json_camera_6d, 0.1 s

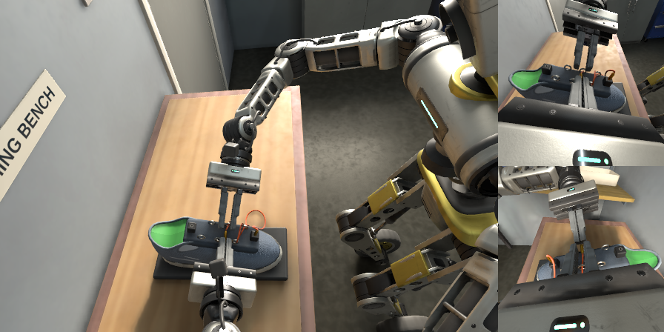R -45 119 650, -12 95 -28, -98 -16 -13, 12. L -48 159 632, -3 -51 86, 98 17 13, 2. Base. Camera 740, -13 -61 -78
{"right": {"position": [-0.045, 0.119, 0.650], "rotation": [0.168, -0.264, -0.950, -0.979, -0.159, -0.129], "gripper": 0.012}, "left": {"position": [-0.048, 0.159, 0.632], "rotation": [0.210, -0.845, -0.491, 0.977, 0.168, 0.128], "gripper": 0.002}, "base": [0.000, 0.000, 0.000]}

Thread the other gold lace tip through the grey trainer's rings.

{"right": {"position": [-0.047, 0.128, 0.648], "rotation": [0.165, -0.275, -0.947, -0.979, -0.164, -0.123], "gripper": 0.012}, "left": {"position": [-0.049, 0.162, 0.629], "rotation": [0.209, -0.802, -0.560, 0.978, 0.164, 0.130], "gripper": 0.000}, "base": [0.000, 0.000, 0.000]}
